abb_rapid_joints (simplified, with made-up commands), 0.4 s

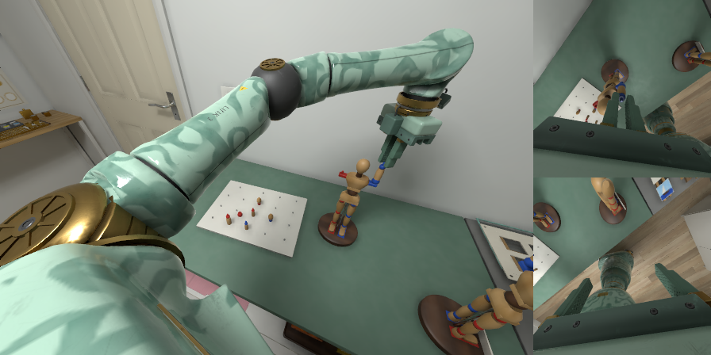R joints 129 42 -90 115 -102 123 -147, 379 -162 403, 0 1 -100, 0 -100 -1, 110. L joints 112 17 -96 56 143 -119 47, 604 149 321, -1 0 -100, -54 -84 0, 13. Torso joints 321. Base. Head 48 40. Camera 129 63 587, 51 57 -64, 74 -67 0
T_ROB_R: MoveAbsJ [129.0,42.0,-89.7,114.8,-101.9,122.6,-147.1], v10, fine, tool0;
T_ROB_R: g_MoveTo 110.0;
T_ROB_L: MoveAbsJ [111.7,17.3,-95.6,56.4,142.7,-119.2,47.1], v10, fine, tool0;
T_ROB_L: g_MoveTo 12.7;
Set_torso [321.3];
Set_base [0.0,0.0,0.0];
Set_head [48.0,40.1];

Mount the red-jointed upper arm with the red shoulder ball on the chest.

T_ROB_R: MoveAbsJ [128.9,42.1,-89.7,114.8,-101.9,122.6,-147.1], v10, fine, tool0;
T_ROB_L: MoveAbsJ [112.5,17.6,-95.5,56.7,143.5,-119.8,47.7], v20, fine, tool0;
Set_base [0.1,0.0,0.0];
